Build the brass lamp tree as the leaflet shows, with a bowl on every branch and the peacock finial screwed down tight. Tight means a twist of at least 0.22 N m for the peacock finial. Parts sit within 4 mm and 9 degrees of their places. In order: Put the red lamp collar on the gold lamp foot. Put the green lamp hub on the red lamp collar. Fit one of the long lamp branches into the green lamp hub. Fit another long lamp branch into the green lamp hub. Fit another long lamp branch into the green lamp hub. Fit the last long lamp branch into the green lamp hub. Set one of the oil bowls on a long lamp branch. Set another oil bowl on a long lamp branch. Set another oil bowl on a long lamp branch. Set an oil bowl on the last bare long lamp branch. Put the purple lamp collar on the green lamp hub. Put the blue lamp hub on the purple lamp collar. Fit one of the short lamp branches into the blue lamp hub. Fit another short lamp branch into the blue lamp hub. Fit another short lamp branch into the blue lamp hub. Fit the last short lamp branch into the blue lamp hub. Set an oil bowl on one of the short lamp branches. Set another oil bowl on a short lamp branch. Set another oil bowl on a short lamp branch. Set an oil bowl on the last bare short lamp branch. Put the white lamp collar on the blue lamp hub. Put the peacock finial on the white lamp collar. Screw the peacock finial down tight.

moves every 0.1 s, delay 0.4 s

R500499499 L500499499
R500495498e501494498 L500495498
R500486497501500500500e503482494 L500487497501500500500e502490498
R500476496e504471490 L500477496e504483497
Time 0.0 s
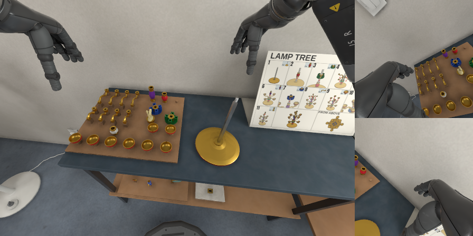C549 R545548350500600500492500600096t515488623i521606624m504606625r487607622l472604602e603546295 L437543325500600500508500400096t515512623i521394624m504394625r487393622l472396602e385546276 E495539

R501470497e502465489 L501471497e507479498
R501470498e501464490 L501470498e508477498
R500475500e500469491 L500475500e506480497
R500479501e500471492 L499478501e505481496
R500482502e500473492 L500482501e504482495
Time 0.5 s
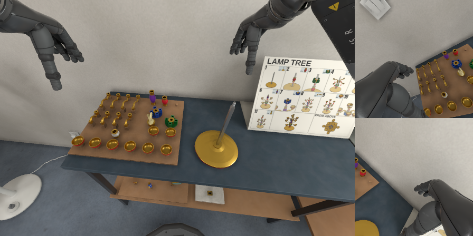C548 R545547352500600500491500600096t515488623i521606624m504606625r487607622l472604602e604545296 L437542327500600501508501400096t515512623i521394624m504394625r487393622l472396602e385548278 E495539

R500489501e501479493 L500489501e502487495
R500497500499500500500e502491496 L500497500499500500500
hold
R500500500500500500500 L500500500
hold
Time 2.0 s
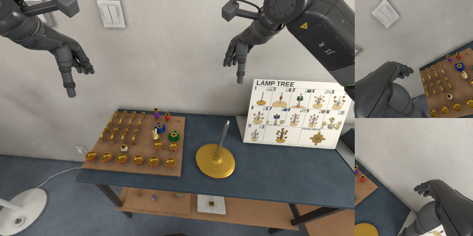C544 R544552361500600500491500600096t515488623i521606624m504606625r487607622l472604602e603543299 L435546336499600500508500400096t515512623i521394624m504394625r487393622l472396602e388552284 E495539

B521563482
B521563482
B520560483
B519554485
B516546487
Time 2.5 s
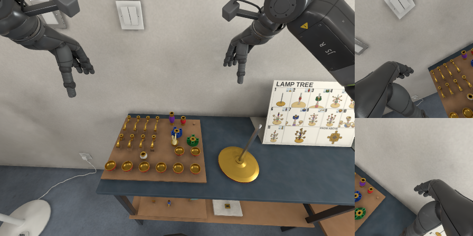C544 R544551361500600500491500600096t515488623i521606624m504606625r487607622l472604602e607542299 L436546336500600500508500400096t515512623i521394624m504394625r487393622l472396602e391552283 E495539

B513538489
B509528492
B505516495
hold
hold
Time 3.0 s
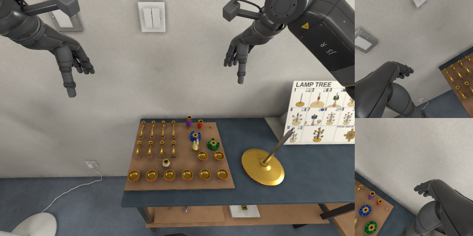C544 R545551360500600500491500600096t515488623i521606624m504606625r487607622l472604602e607542298 L436547336500600500508500400096t515512623i521394624m504394625r487393622l472396602e391552283 E495539

hold
hold
hold
hold
hold
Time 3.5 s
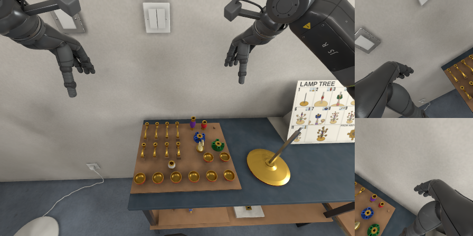C544 R545551360500600500491500600096t515488623i521606624m504606625r487607622l472604602e604543299 L436546336500600500508500400096t515512623i521394624m504394625r487393622l472396602e388552285 E495539

hold
hold
hold
hold
hold
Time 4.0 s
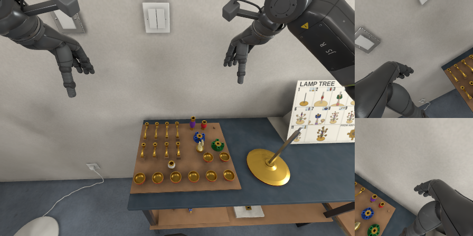C544 R544551361500600500491500600096t515488623i521606624m504606625r487607622l472604602e604542299 L436546336500600500508500400096t515512623i521394624m504394625r487393622l472396602e388552284 E495539

Ri501500500r500495501
Rm501500500r500472499l501485506
Ri502500500m502500500r501441477l505454502
Rr502443452l507438477
Rr504469449l505456453
Rl502485461
Rl501500480
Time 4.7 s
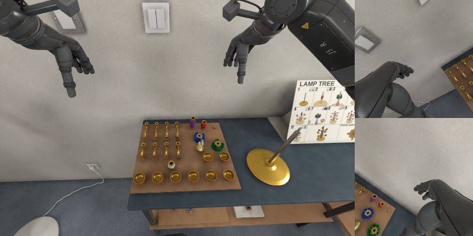C544 R544551361500600500491500600096t515488623i522605624m505606625r487585622l473593607e604542299 L436546336500600500508500400096t515512623i521394624m504394625r487393622l472396602e388552284 E495539

hold
Rl501500498
R498500498500500501500r500501499l500500499
R494502498498500504500
R489505496497500508500
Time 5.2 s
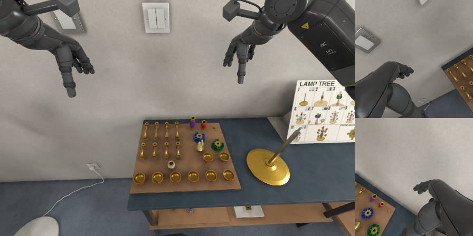C544 R544551361500600500491500600096t515488623i523606624m506606625r490540567l478539562e604542299 L436546336500600500508500400096t515512623i521394624m504394625r487393622l472396602e388552284 E495539

R484507495495501512500e501505500
R480509493493502515500e501506500
R475510491490503519500e501508500
R470510489488503523500e501511500
R467508487485505526500e501513500
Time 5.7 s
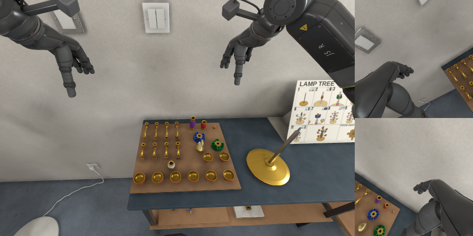C544 R541553360493600497491503600096t515488623i523606624m506606625r490540566l479539560e604544299 L436546336500600500508500400096t515512623i521394624m504394625r487393622l472396602e388552284 E495539

R465505484481506529500e501515500
R463502482477508532500e502516499
R463497482472510535500e503517498
R465491482468512536500e502520498
R469485484462513537500e503519497
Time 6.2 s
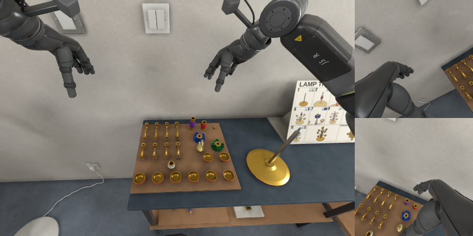C544 R526558354458588479494520598096t515488623i523606624m506606625r490540566l479539560e604548299 L436547336500600500508500400096t515512623i521394624m504394625r487393622l472396602e388552284 E495539

R473479488458514538500e503520496
R479474493452515538500e504518495
R485470498448515537500e503518495
R491467504444515535500e505512494
R496466510441514532500e506505494
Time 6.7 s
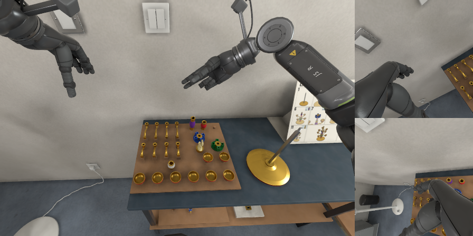C544 R507552345414530459486563576096t515488623i523606624m506606625r490540566l479539560e605556298 L436546336500600500508500400096t515512623i521394624m504394625r487393622l472396602e388552284 E495539

R501469514439513530500e508496494
R504474517438512528500e508493494
R507481520436511526500e509488494
R510489523436509525500e508487494
R513500525434509525500e509487493
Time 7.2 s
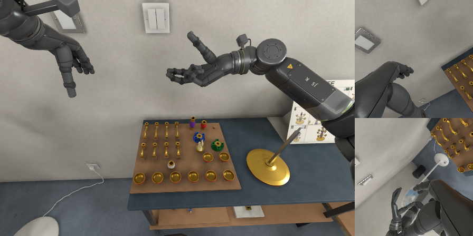C544 R501534349413451496451587508096t515488623i523606624m506606625r490540566l479539560e607563296 L436546336500600500508500400096t515512623i521394624m504394625r487393622l472396602e388552284 E495539

R516509525434510526500e509488492
R518519523433511526500
R520526520435511526500
R521533517436513527500
R522539512438515527500
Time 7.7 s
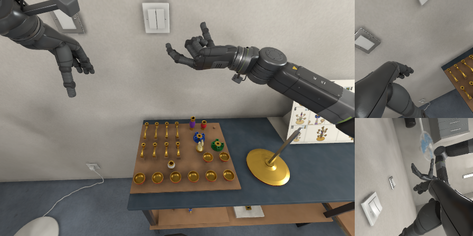C544 R507529363443457570418528450096t515488623i523606624m506606625r490540566l479539560e612557293 L436546336500600500508500400096t515512623i521394624m504394625r487393622l472396602e388552284 E495539

R522542507440516527500
R523544501443517526500e507491491
R522544496446519525500e507491491
R521544491449521523500e507491491
R520543487453521521500e506493492
